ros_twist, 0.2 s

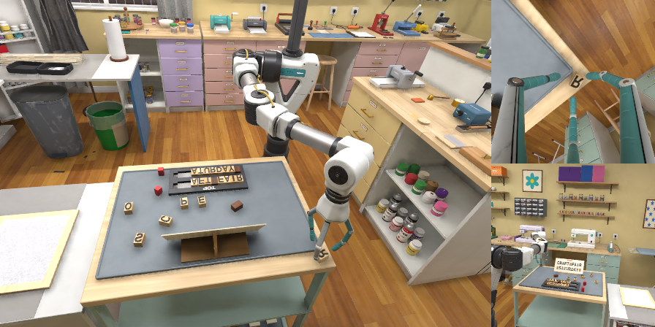R 746 99 44, 5 4 -100, 84 54 7, 61, tips 0 -36 200, 32 19 200, -32 19 200. Base. Camera 1223 -127 721, -78 -2 -63, -8 99 6

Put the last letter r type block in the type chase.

twist: {linear: {x: 0.005, y: 0.011, z: -0.071}, angular: {x: 0.01, y: 0.00, z: 0.02}}
gripper: {position: 0.051}
thumb: {thumb_x: 0.000, thumb_y: 0.021, thumb_z: 0.000}
index: {index_x: -0.026, index_y: -0.016, index_z: 0.000}
middle: {middle_x: 0.027, middle_y: -0.016, middle_z: 0.000}
cmd_vel: {linear: {x: 0.000, y: 0.000}, angular: {z: 0.00}}
